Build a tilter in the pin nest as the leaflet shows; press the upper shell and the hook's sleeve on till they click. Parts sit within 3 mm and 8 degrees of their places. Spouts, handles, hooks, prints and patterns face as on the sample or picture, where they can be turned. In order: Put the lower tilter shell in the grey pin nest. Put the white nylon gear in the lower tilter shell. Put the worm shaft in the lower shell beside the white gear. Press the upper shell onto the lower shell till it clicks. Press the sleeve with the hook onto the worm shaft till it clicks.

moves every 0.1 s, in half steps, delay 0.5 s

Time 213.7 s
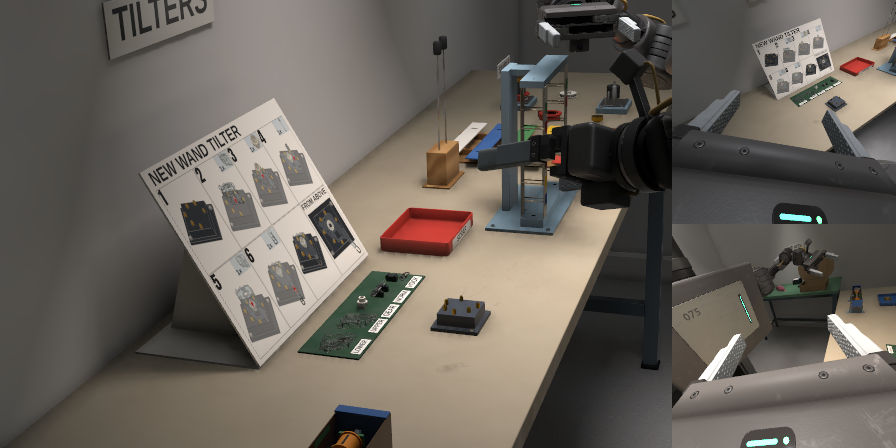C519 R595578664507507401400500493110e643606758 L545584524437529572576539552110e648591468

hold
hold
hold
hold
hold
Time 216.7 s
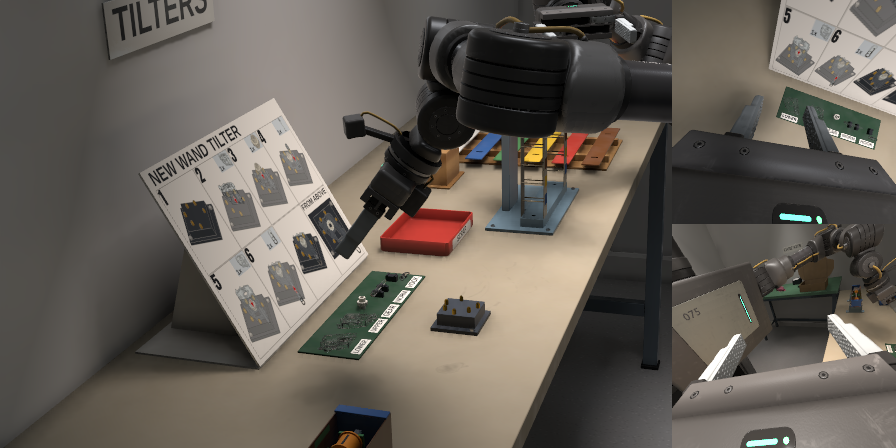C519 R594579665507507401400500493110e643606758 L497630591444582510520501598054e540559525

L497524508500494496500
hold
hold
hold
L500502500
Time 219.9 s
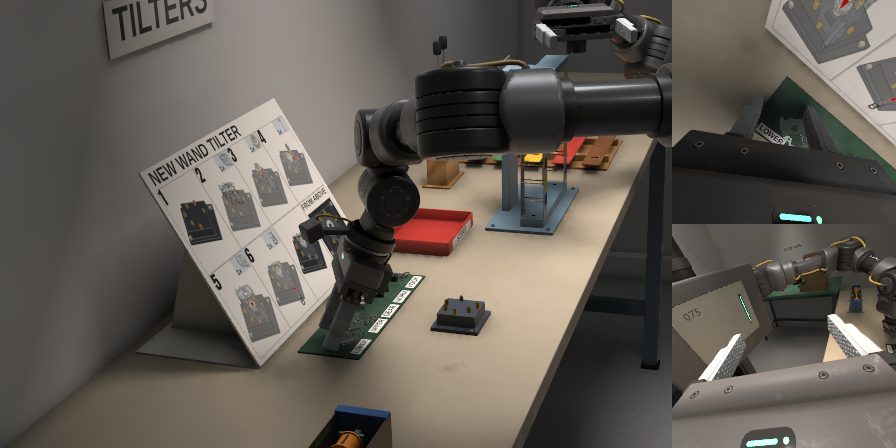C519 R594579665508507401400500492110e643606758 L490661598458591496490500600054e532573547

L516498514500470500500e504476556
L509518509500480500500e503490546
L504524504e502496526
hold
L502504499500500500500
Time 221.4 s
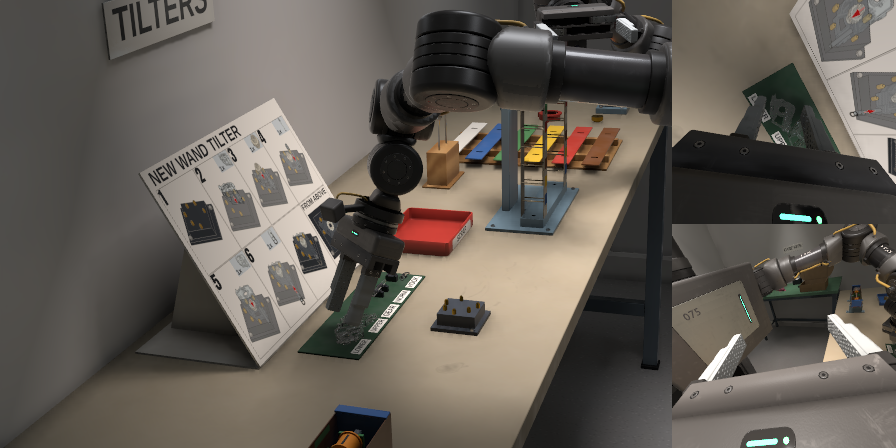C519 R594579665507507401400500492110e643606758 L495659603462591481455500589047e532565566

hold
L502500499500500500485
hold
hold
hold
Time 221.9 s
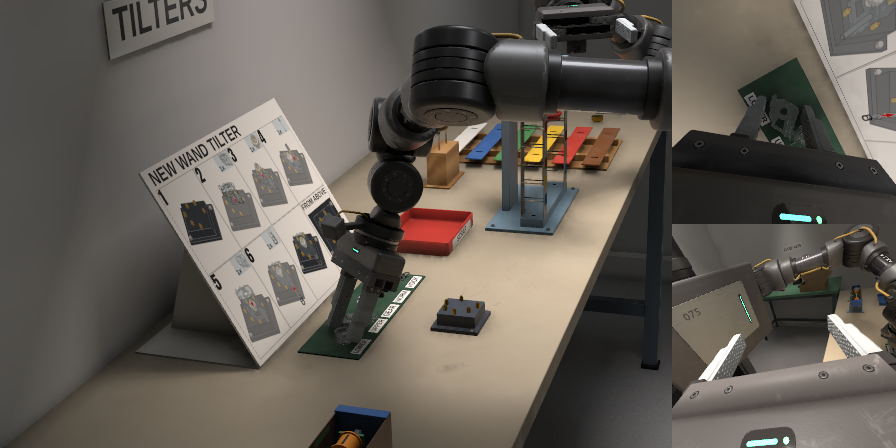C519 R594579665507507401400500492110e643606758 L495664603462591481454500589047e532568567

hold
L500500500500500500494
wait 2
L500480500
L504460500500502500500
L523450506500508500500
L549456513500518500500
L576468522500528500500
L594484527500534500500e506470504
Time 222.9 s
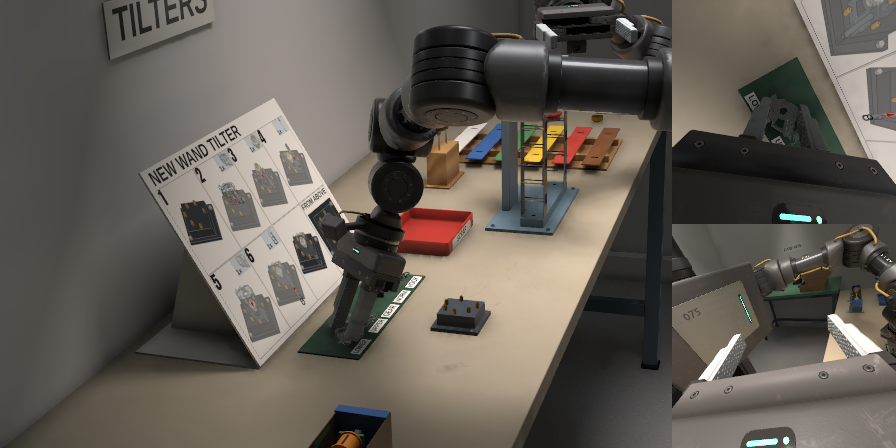C519 R594579665507507401400500492110e643606758 L495664603462591481454500589036e532568567

L603494531500536500500e510460524
L605496530499538498500e512458532
L605494530499536498500
L598496527499534498500
L572508520499526498500
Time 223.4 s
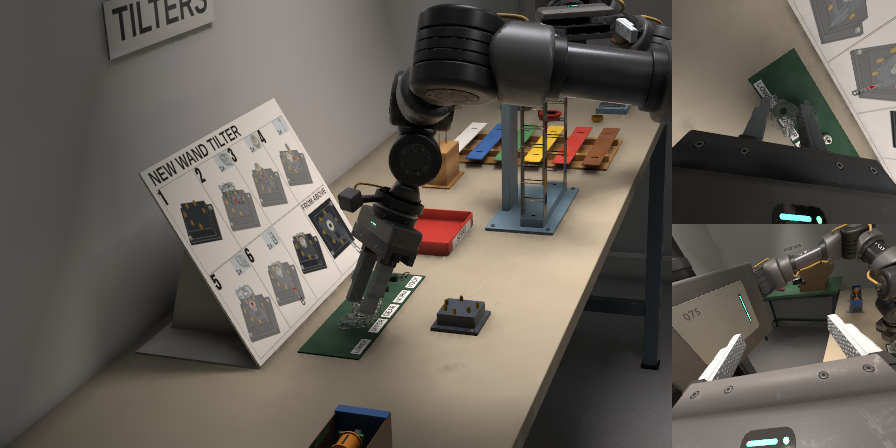C519 R594579665508507401400500492110e643606758 L503655605460591485464499593036e533561564

L542516512500516500500
L516516505
L505508502
hold
hold
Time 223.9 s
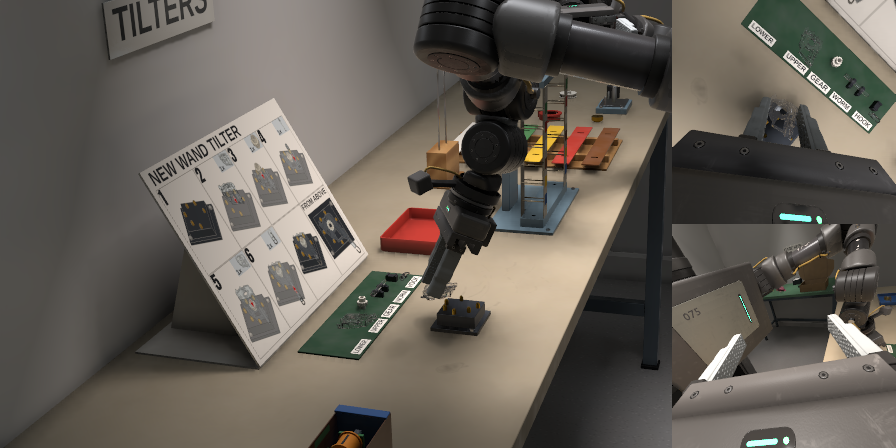C519 R594579665508507401400500492110e643606758 L530653613457590499497500600036e536554574

L504502498
L503506496
L503510496
L501512497
L502514499
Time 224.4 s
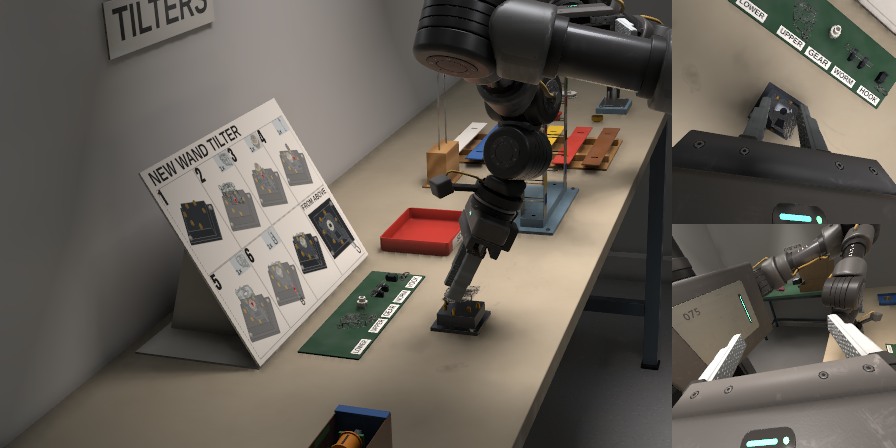C519 R594579665508507401400500492110e643606758 L534655614457590501502500600036e535556575

L500514500
L500508500
L500502500500500500510
L500500500500500500508
hold
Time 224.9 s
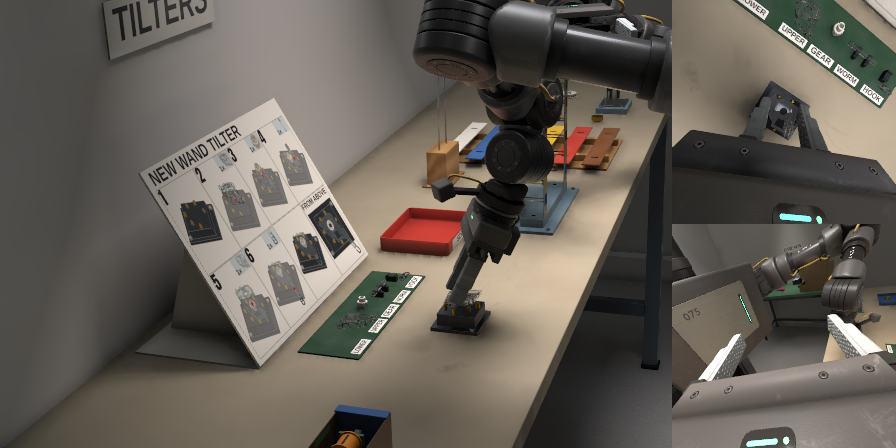C519 R594579665507507401400500492110e643606758 L534657614457590501501500600036e535557576

L500500500
hold
hold
L500484500
L496468502500500500488
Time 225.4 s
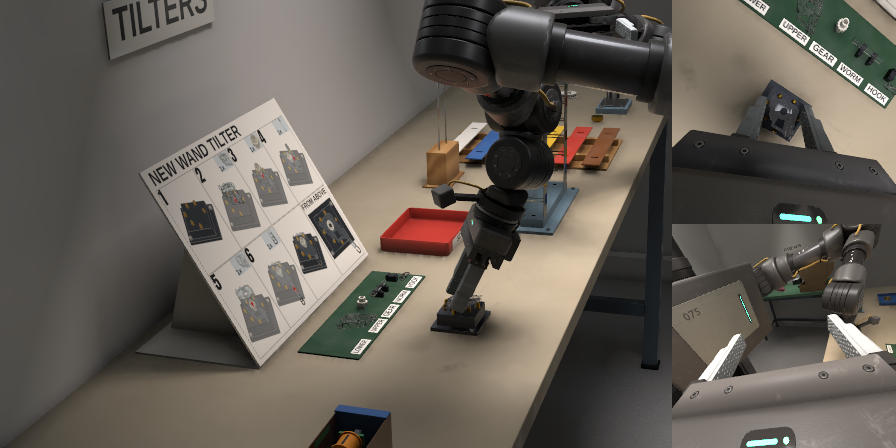C519 R594579665507507401400500492110e643606758 L534659614457590501501500600044e535559576

L477464512501496497500
L454474521500490496500
L429482531499486494500e502488490
L413486537501484493500e502494499
L404488541501482493500
L409488541502482495500
L413494541502484495500
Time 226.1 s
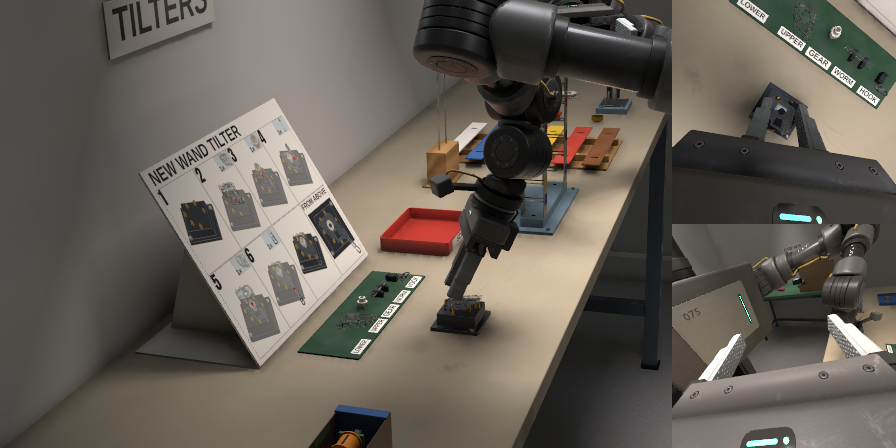C519 R594579665508507401400500492110e643606758 L532654615458591500500500600032e535555573

L420504538502486495500
L443518524500490496500
L471528513
L493522504
L500510500
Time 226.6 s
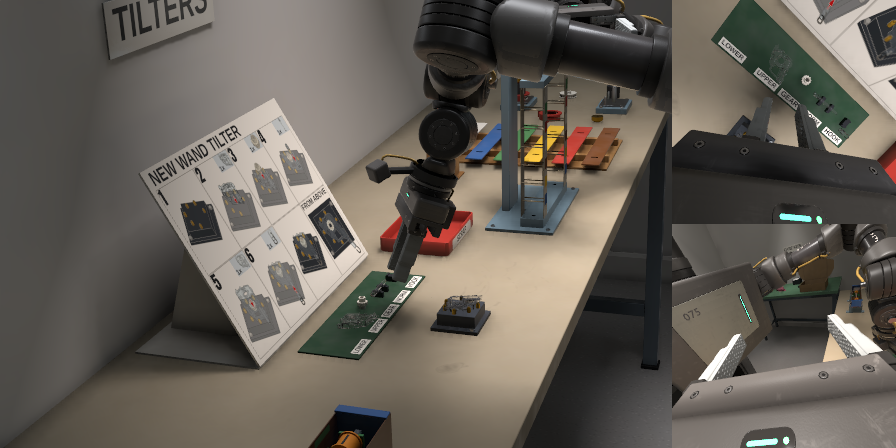C519 R594579665507507401400500493110e643606758 L513651623464593495487500599032e536555575

hold
hold
hold
L500504500500494500484
L502506499500486500500
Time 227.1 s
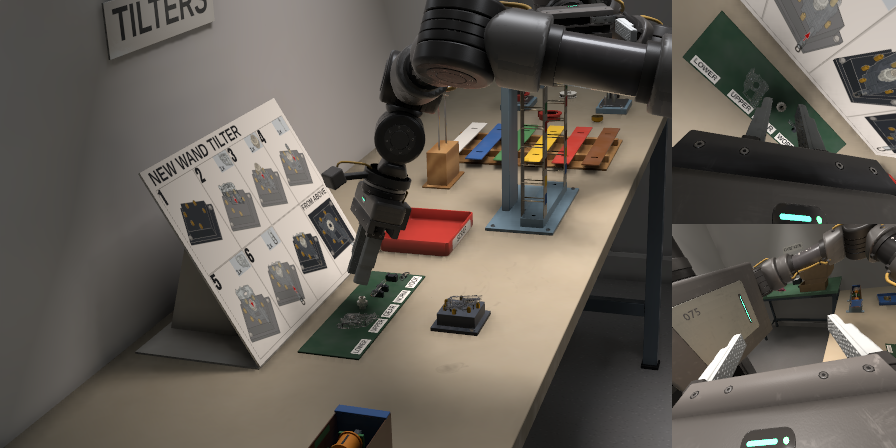C519 R594579665507507401400500492110e643606758 L501655629467594493480500598032e536560582

L502510499500478500500
L502514499501474502500
L501524497500476500500
L500528500500482500500
L499526498
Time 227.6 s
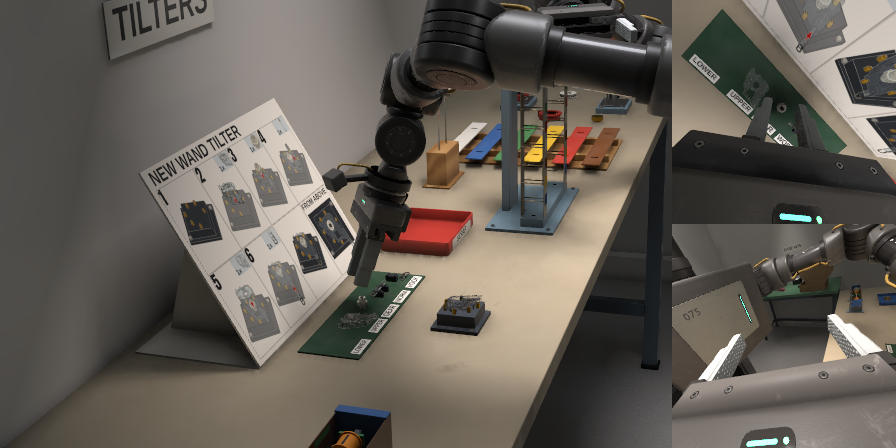C519 R594579665507507401400500492110e643606758 L501655629467594492476500597025e536561582

L500522500
L500512500
hold
hold
L502500499500500500492
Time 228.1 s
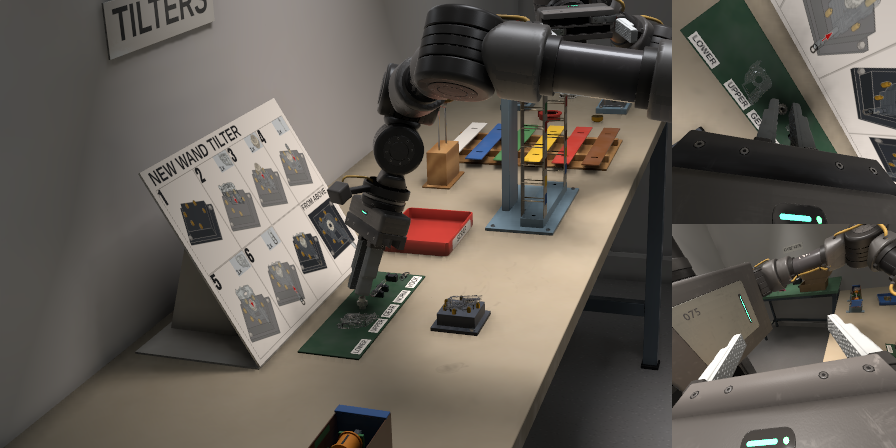C519 R594579665507507401400500492110e643606758 L501660629469594487460500592016e536565586

hold
hold
hold
L500500500500500500497
hold
hold
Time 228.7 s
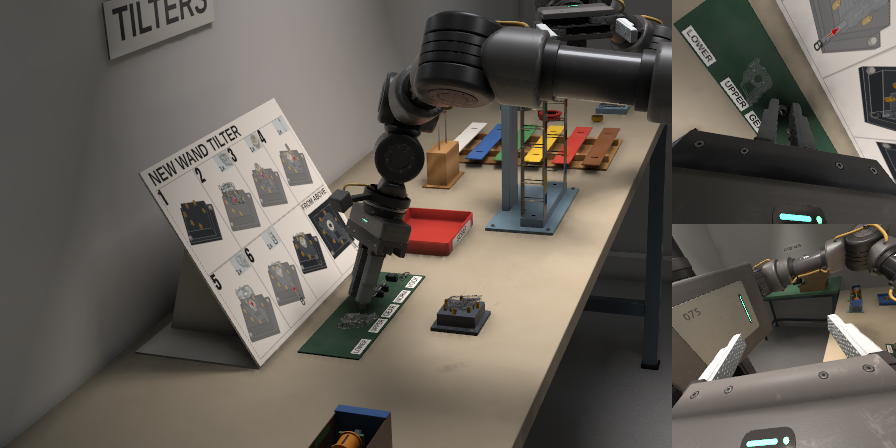C519 R594579665508507401400500492110e643606758 L501662628469594487460500592009e536568587

L500482500
L504464498e504468498
L518450491
L538452481500498500500
L563466470500496500500
L582482463500496500500e504460476
L593494458500496500500e506460481
L593494458499496498500e506466486
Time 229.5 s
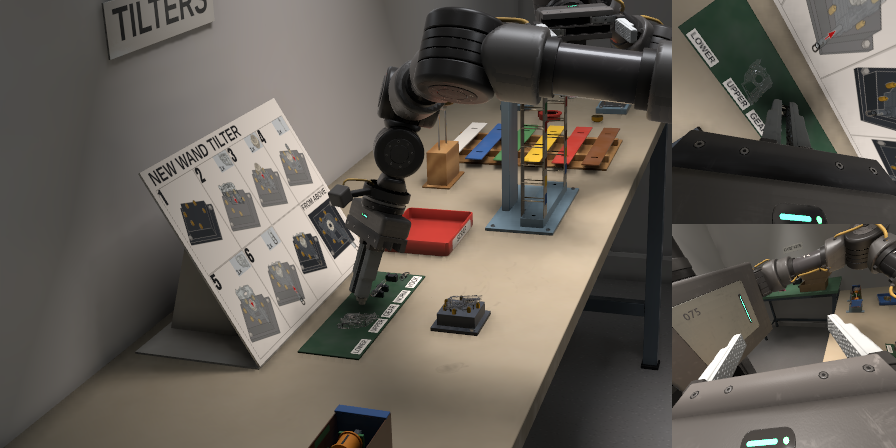C519 R594579665508507401400500492110e643606758 L501658628469594487460500592008e536563586

L593494458499496498500e509466496
L586498461499496498500e511468504
L562508471
L538516483
L515514495
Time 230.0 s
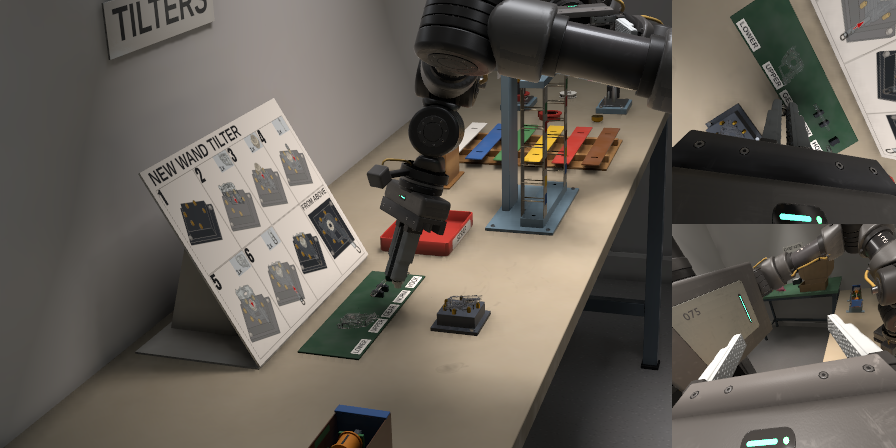C519 R594579665508507401400500492110e643606758 L519652620468594486458499591008e537553579

hold
hold
hold
L502506499
L500514500
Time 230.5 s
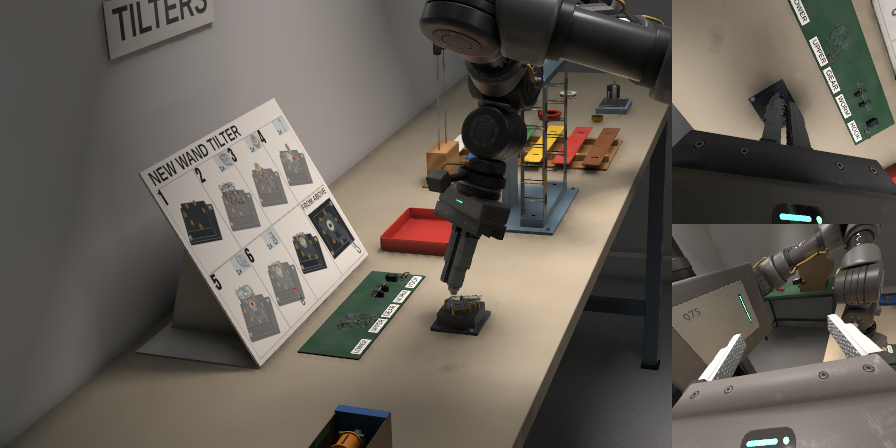C519 R594579665507507401400500492110e643606758 L534653613469594485456500590008e538551580

L500520500
L500518500
hold
L500504500
hold
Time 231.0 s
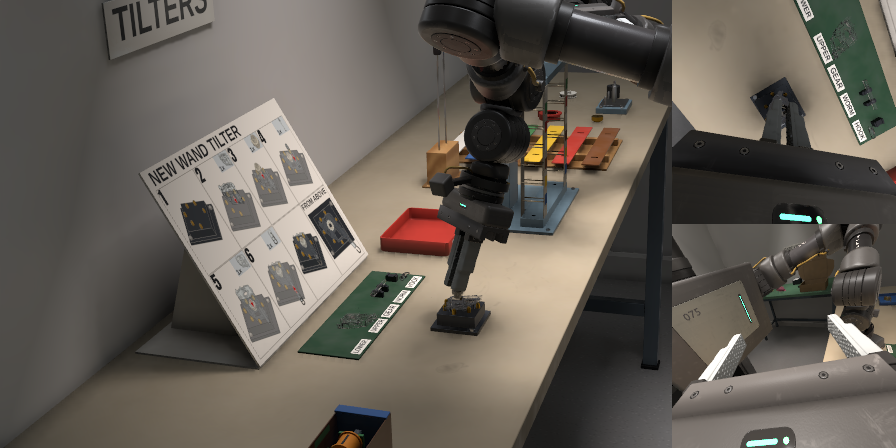C519 R594579665508507401400500492110e643606758 L535654613469594485456500590008e538552581

hold
hold
L500500500500498500508
hold
hold
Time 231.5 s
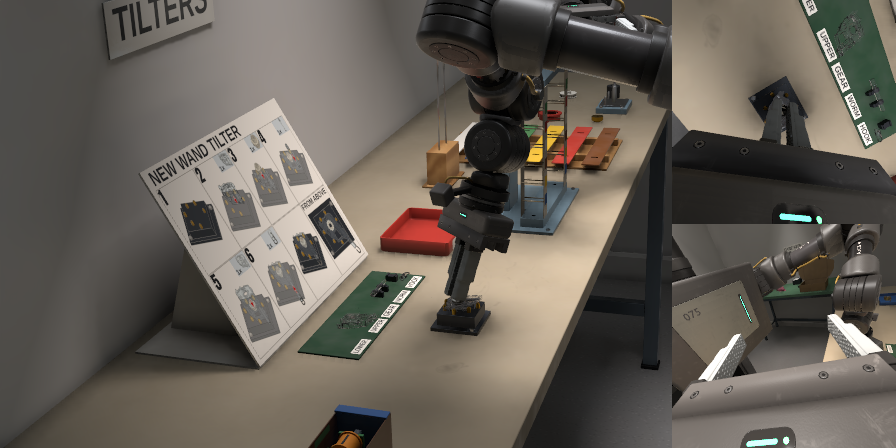C519 R594579665508507401400500492110e643606758 L535657613469594485456500590008e537554581

hold
L501492497
L500476500
L495466507500496500516
L485470523500486500500
L474482538500476500500
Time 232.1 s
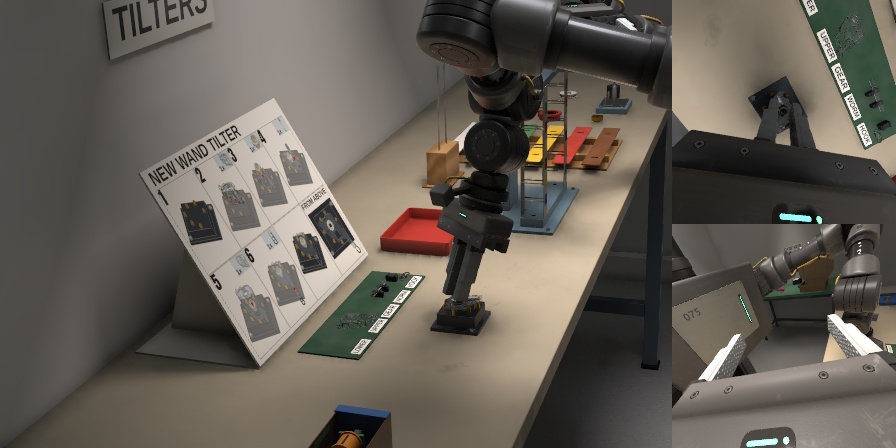C519 R594579665507507401400500492110e643606758 L535657613470594485455500589016e537554581

L465494551500468500500
L462500557500464500500e519504564
L462502557500462500500e526500574
L460498558501462502500e527504571
L460500558501462502500e523522569
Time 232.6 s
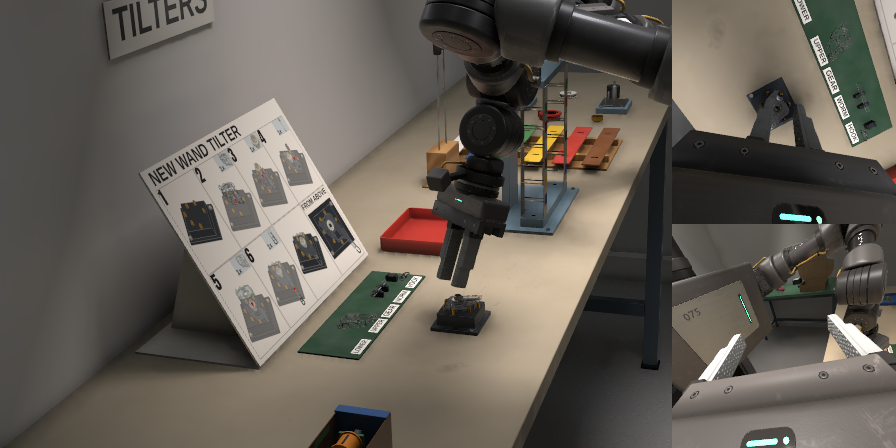C519 R594578665507507401400500492110e643606758 L532651617471594482448500585032e539550583

L460502558500462500500
L460502558500464500500
L461506560500464500500
L460512558499464503500
L468520552501472502500
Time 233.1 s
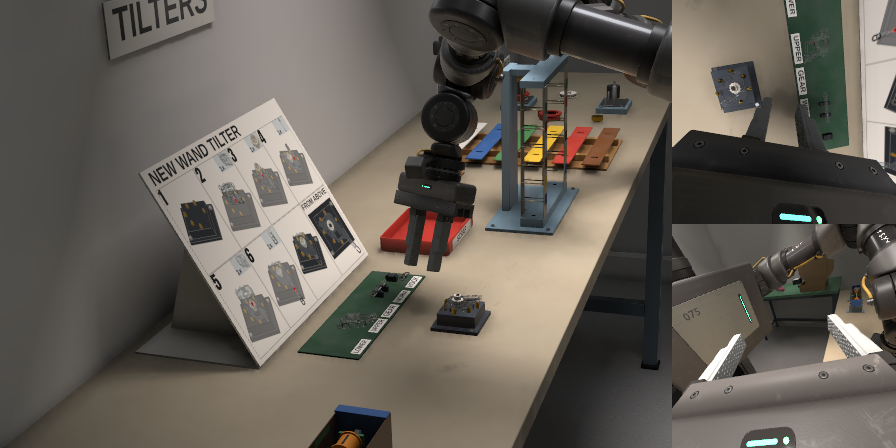C519 R594579665508507401400500492110e643606758 L522651631478594474423500564032e544553599

L476528537501484502500
L485526519501492502500
hold
hold
hold
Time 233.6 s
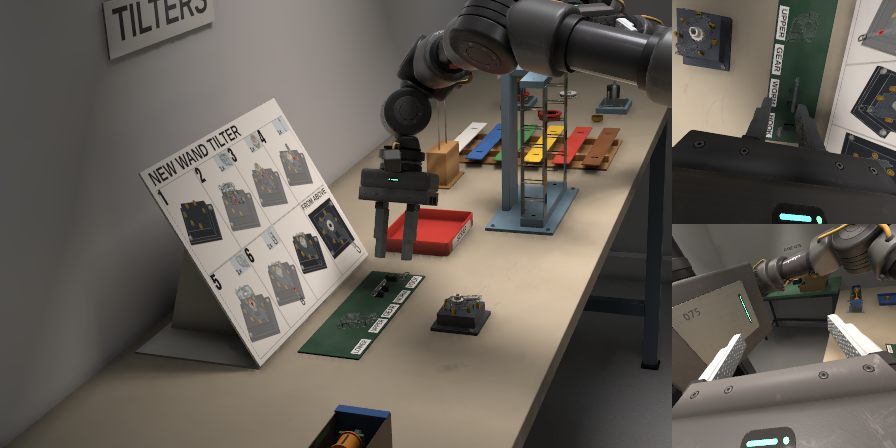C519 R594579665508507401400500492110e643606758 L513654645487594468408501539032e553566619

L500500500
L500502500500500500485
L500512500500502500500
L500524500
L502530499
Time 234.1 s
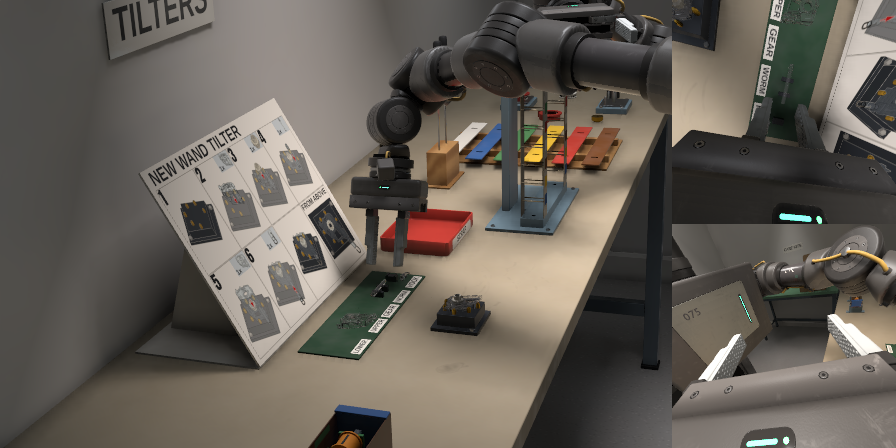C519 R594579665508507401400500492110e643606758 L511657648488594468407500536032e556572624

L500530500
L500524500
L500518500
L500508500
hold
hold
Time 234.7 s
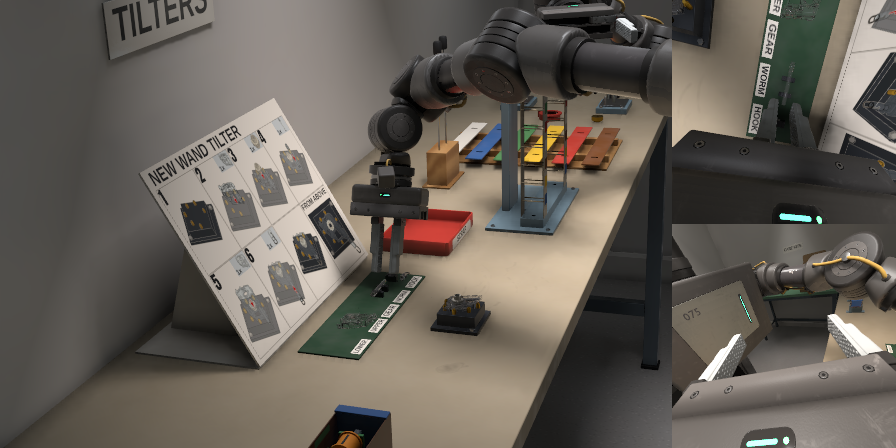C519 R594579665507507401400500492110e643606758 L511661648488594468407500536017e556575624

hold
L500500500500500500483
hold
hold
hold
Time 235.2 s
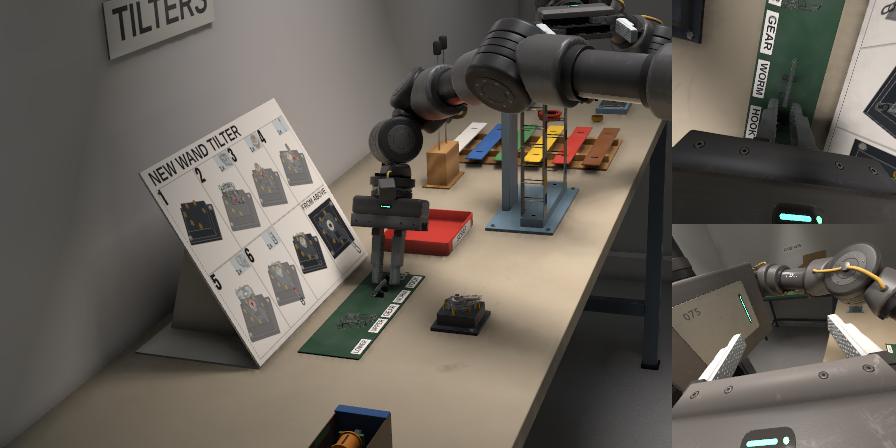C519 R594579665507507401400500492110e643606758 L511665648488594468407500536017e557578625

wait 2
L500496500
L500490500
L500484500
L502482499
L500484500
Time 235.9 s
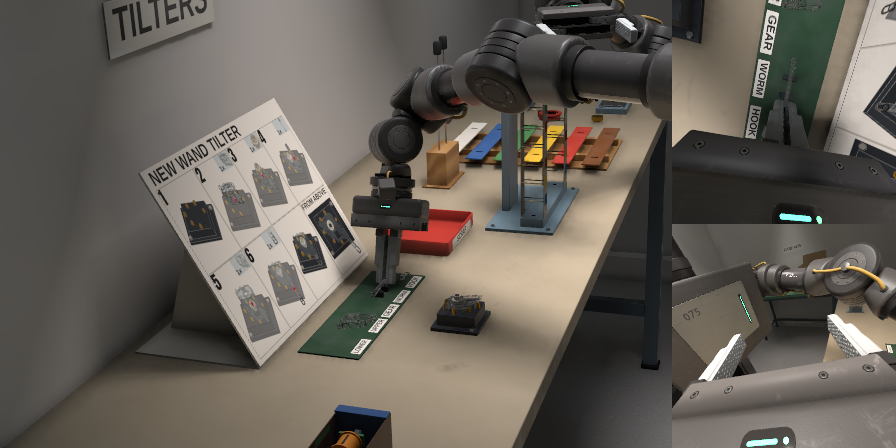C519 R594579665508507401400500492110e643606758 L511665648488594468407500536004e557578625

L499490498
hold
hold
hold
L504480496500504500500
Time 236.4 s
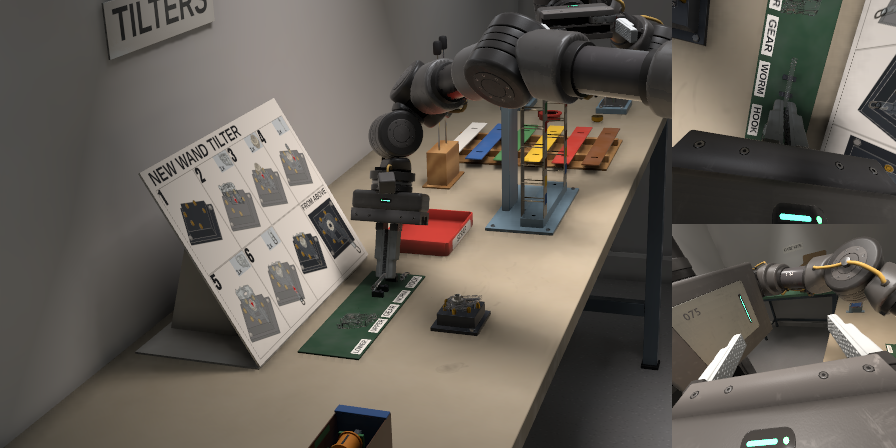C519 R594579665508507401400500492110e643606758 L512662648487594468407500537004e556576624

L512464489500510500500
L523462479500522500500
L536480469500534500500e461432435
L542490463502540499500e463436431
L546496461501542497500
L546498461499542498500
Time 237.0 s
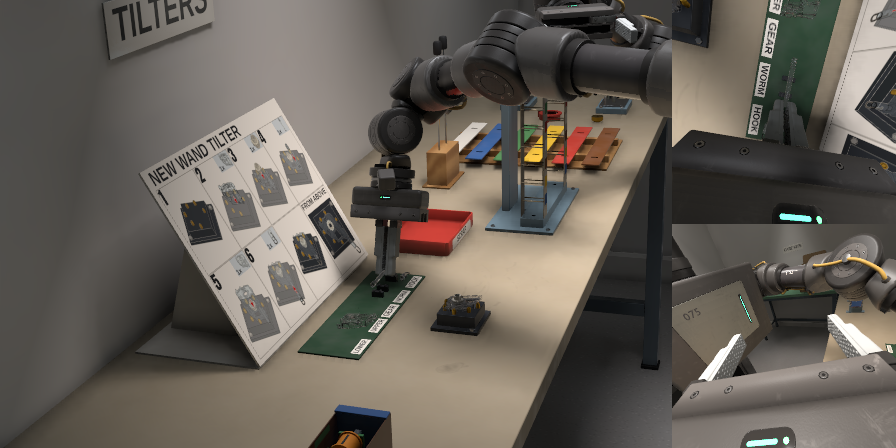C519 R594579665508507401400500492110e643606758 L512660647487594468407500537004e556574623

L546500461499542498500
L546498461500542500500
L546498461500540500500
L546498461499540498500
L545500464499540498500
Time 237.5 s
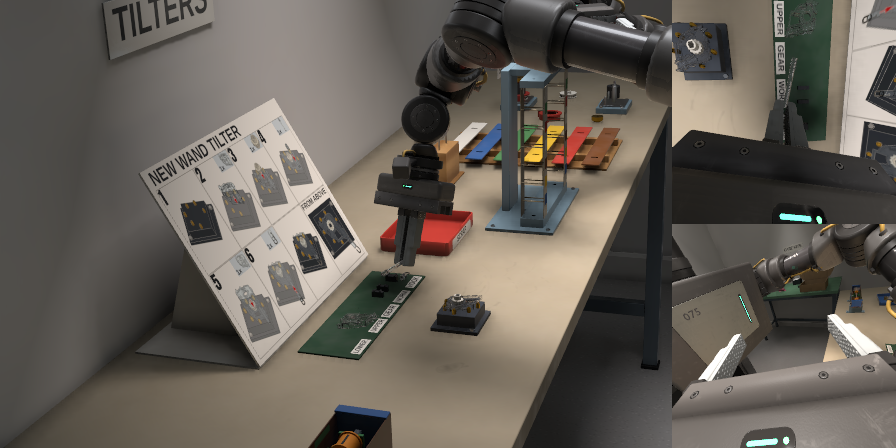C519 R594579665508507401400500492110e643606758 L520655641479594473421499561004e547558608

L545500464500542500500
L545500464500542500500e495480473
L545498464499542498500
L544498462499540498500
L546500463500540500500
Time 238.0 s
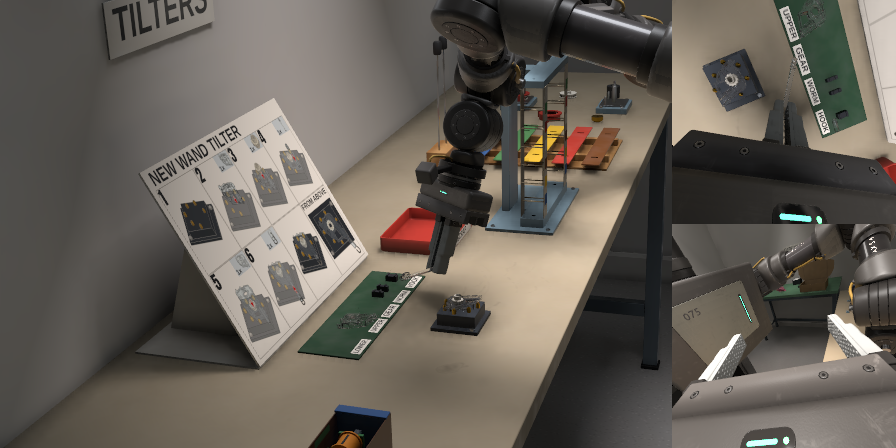C519 R594579665508507401400500492110e643606758 L532655630470594483450500587004e543551595

L545502464500538500500
L534508474500530500500
L522516482497520499500
L512516492
L505508497500504500500
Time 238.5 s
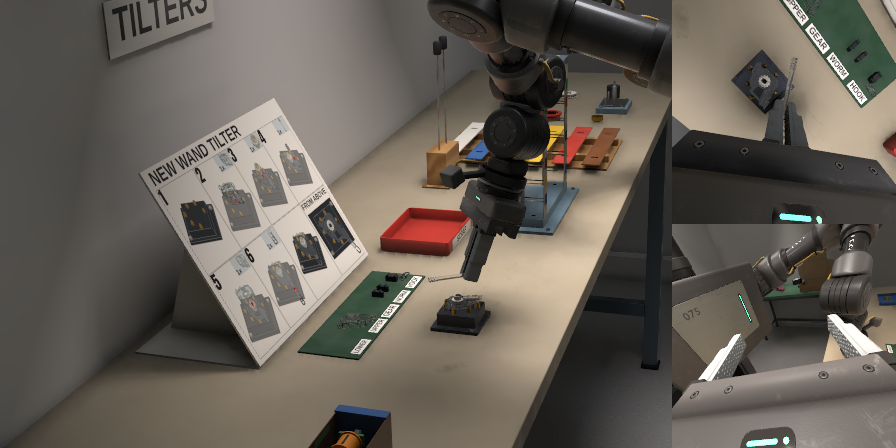C519 R594579665508507401400500492110e643606758 L543654621466594495483500599004e541547589

L500500500
hold
hold
hold
L498506501
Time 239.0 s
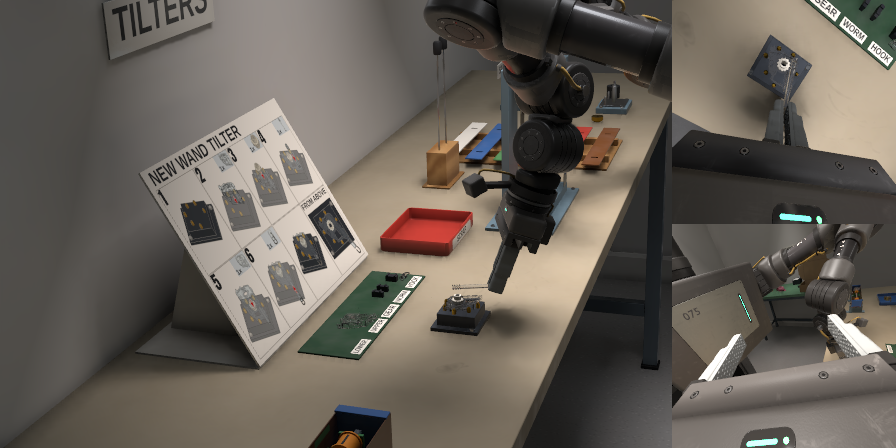C519 R594579665507507401400500493110e643606758 L549657617466594500503500600004e540549588

L498514501
L500518500
L502518499
L502512499
hold
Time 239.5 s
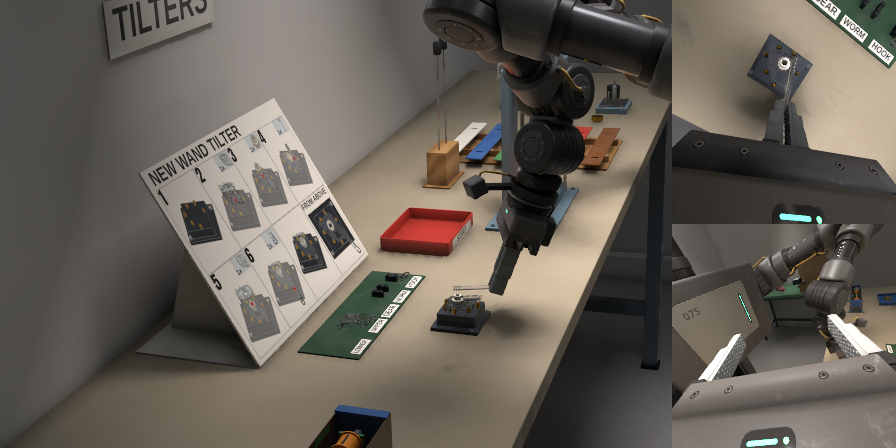C519 R594579665507507401400500492110e643606758 L549657616466594501503500600004e540549587

L500500500
hold
hold
hold
L500500500500500500510
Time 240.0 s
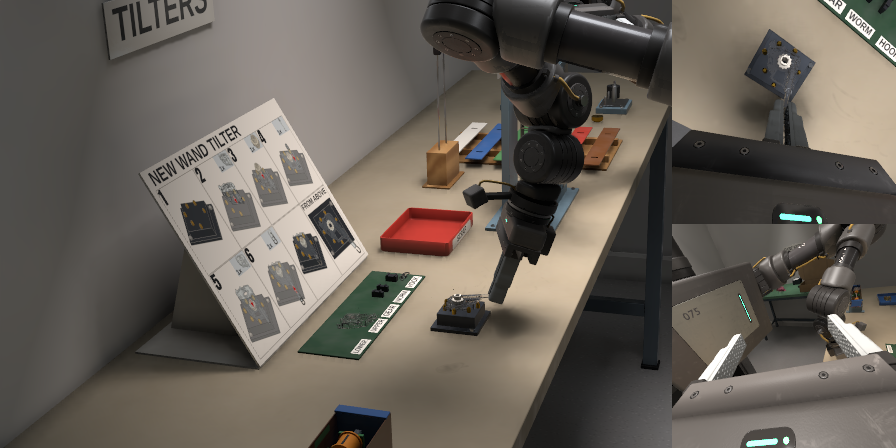C519 R594579665507507401400500492110e643606758 L549660617466594501503500600004e539553588

L500500500500500500509
hold
hold
L500490500
L500474500
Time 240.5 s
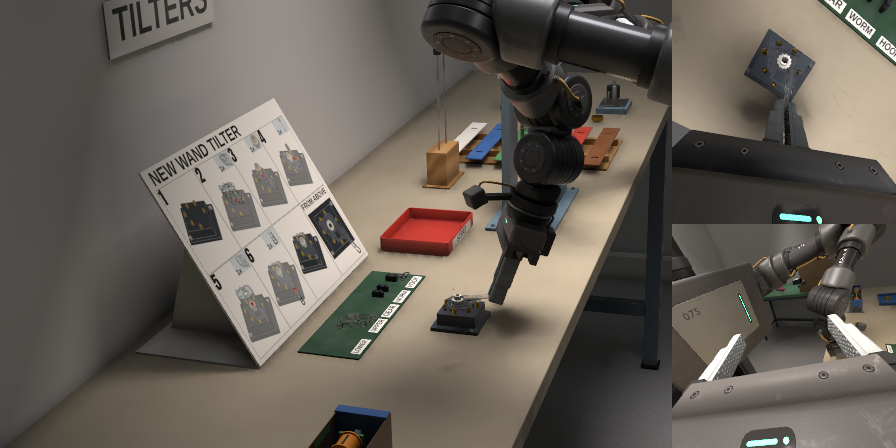C519 R594579665508507401400500492110e643606758 L549660617466594501503500600004e539553588

L486466498500500500539
L462470499500502500500e499470458
L430480499500504500500e485494429
L406488500500506500500e475520414
L392492498500506500500
